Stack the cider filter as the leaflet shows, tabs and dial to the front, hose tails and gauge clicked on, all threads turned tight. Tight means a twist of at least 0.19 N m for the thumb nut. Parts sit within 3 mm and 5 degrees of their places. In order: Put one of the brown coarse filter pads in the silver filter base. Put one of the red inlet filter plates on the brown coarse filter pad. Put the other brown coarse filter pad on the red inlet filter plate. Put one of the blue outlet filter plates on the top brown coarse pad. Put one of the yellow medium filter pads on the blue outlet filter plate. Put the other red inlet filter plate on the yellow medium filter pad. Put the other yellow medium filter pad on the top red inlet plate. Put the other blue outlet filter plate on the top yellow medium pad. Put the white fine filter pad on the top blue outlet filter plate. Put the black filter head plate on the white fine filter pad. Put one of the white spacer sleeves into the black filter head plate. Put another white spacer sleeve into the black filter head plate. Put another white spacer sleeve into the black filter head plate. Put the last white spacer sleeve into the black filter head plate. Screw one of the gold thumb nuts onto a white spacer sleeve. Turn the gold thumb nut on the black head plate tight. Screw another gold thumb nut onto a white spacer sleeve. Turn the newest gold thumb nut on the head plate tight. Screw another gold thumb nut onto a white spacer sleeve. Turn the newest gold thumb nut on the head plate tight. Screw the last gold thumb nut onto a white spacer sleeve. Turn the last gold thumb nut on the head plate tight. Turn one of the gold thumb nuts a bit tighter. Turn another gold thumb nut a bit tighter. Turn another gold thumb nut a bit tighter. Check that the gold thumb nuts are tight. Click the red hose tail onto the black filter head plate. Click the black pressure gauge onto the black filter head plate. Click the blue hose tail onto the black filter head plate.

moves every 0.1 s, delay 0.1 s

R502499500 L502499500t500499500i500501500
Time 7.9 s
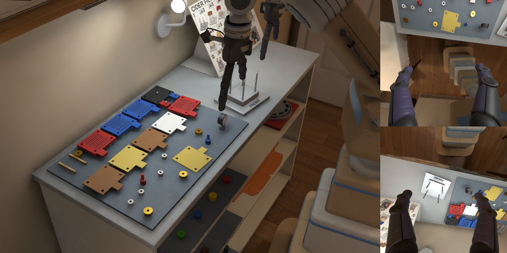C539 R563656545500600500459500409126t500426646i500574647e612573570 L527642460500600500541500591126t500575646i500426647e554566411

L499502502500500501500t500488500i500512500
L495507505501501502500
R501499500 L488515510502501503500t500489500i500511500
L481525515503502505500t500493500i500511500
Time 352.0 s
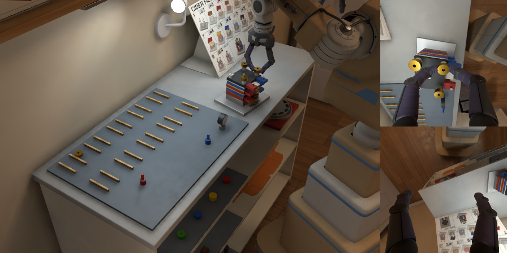C539 R625656607500600500416500445126t500426646i500574647e679573602 L560690567500600500585500447018t500517646i500483646e544588523

L500499499500493500500t500504500i500496500
L500499499500475500500t500504500
L501499499500457500500t500503500i500497500
L501499499500448500500t500502500
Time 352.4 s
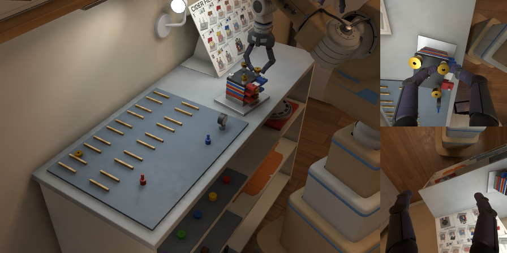C539 R625656607500600500416500446126t500426646i500574647e679573602 L560690567500600500596500471026t500522646i500479647e542589523

L501499499500447500500
L501499499500447500500t500501500
L500499499500448500500
L500499498499446500500
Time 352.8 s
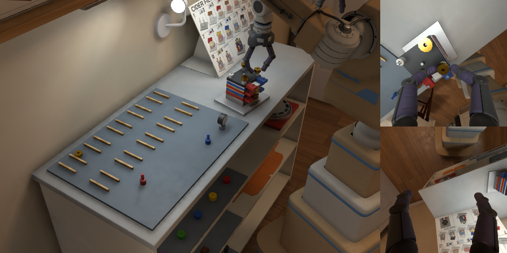C539 R625656607500600500416500445126t500426646i500574647e679573602 L560690567500600500588500547029t500523646i500477647e539594523

L501499499500446500500
L501499499500447501500e499507502
L501499499500447500500
L501498499500447500500
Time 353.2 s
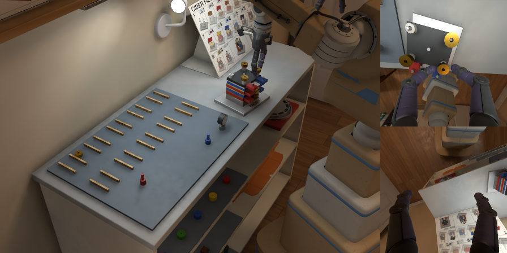C539 R625656607500600500416500445126t500426646i500574647e679573602 L560690567500600500537500593029t500523646i500477647e538596523

L501498499500448500500
L501499499500447500500e502500502
L501499499500447500500
L501498499500447500500e501503502
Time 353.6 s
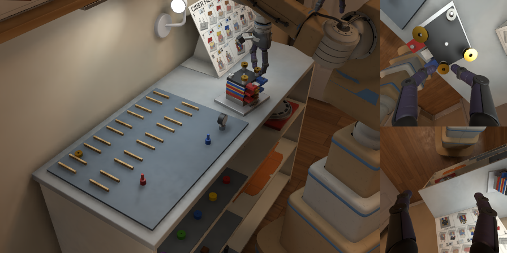C539 R625656607500600500416500445126t500426646i500574647e679573602 L560690567500600500459500591029t500523646i500477647e537599523

L501499499500446500500e502500502
L501499499500446500500
L501498499500447500500e502500502
L501499499500447500500
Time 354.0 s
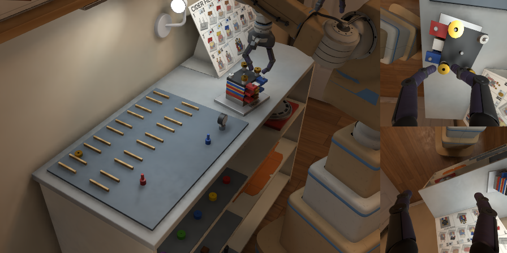C539 R625656607500600500416500446126t500426646i500574647e679573602 L560690567500600500406500534029t500523646i500477647e537599523

L501498499500447500500e500502501
L500499499500447500500e502497501
L501499499500447500500
L501498499500448500500e501500501
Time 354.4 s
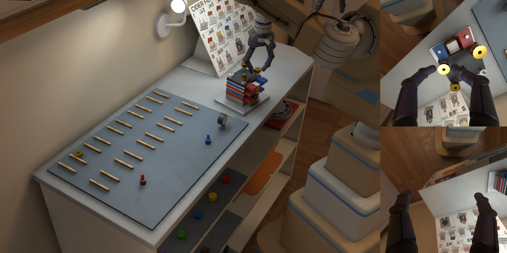C539 R625656607500600500416500445126t500426646i500574647e679573602 L560690567500600500410499456029t500523646i500477647e537599523

L500499499500451500500
L501499499501469500500e500500500
hold
L501498499
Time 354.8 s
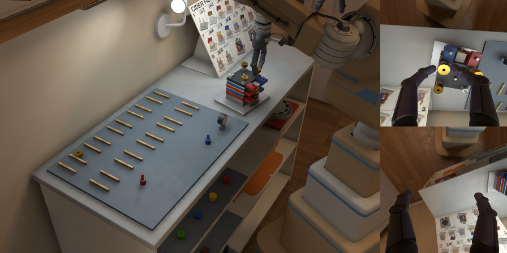C539 R625656607500600500416500445126t500426646i500574647e679573602 L560690567500600500456500410029t500523646i500477647e537599523

Lt500495500i500505500
hold
Lt500495500i500505500
Lt500499500i500506500
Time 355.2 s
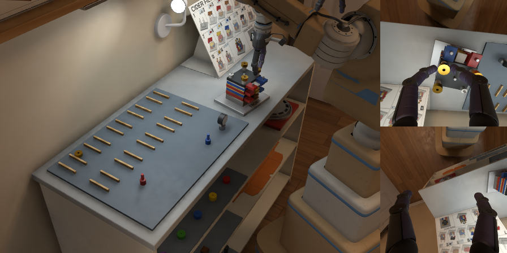C539 R625656607500600500416500445126t500426646i500574647e679573602 L560690567500600500457500410023t500520646i500480647e537599523

Lt500499500i500501500
Lt500494498i500507497
Lt500489496i500513494
Lt500486494i500518492
Lt500487495i500517493
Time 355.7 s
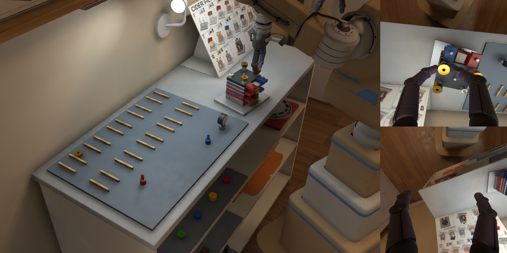C539 R625656607500600500416500445126t500426646i500574647e679573602 L560690567500600500457500410019t500518646i500483646e537599523

L501498499500505500500
L501498499500514500500i500517493
L501498499500530500500
L501498499500544500500
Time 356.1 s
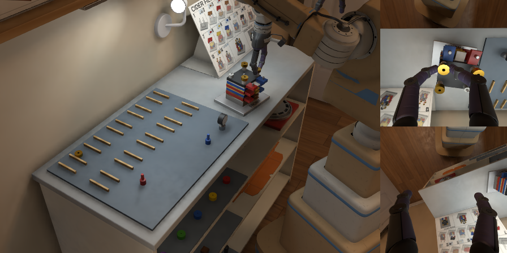C539 R625656607500600500416500445126t500426646i500574647e679573602 L560690567500600500443500418018t500518646i500483646e537598523

L501498499500550500500
L501498499500552500500e506491502
L501498499500553500500
L501498499500553500500
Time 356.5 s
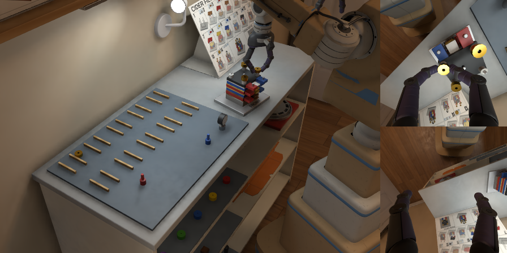C539 R625656607500600500416500446126t500426646i500574647e679573602 L560690567500600500401500489018t500518646i500483646e539594523

L501498500500552501500
L501498499500552501500e508490502
L501498499500553500500
L501498499500552500500
